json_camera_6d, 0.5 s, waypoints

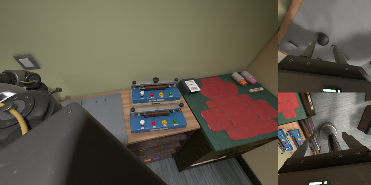R 427 163 161, 0 66 75, 23 73 -64, 110. L -530 123 788, 0 66 75, 68 55 -48, 59. Head 40 49. Camera 1593, 0 -66 -75
{"right": {"position": [0.427, 0.163, 0.161], "rotation": [0.974, -0.170, 0.148, 0.225, 0.732, -0.643], "gripper": 0.110}, "left": {"position": [-0.530, 0.123, 0.788], "rotation": [0.733, -0.514, 0.446, 0.680, 0.550, -0.485], "gripper": 0.059}, "head": [0.691, 0.851]}

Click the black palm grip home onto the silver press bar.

{"right": {"position": [0.427, 0.163, 0.161], "rotation": [0.974, -0.169, 0.147, 0.224, 0.732, -0.643], "gripper": 0.110}, "left": {"position": [-0.532, 0.131, 0.817], "rotation": [0.739, -0.509, 0.442, 0.674, 0.562, -0.480], "gripper": 0.059}, "head": [0.690, 0.851]}
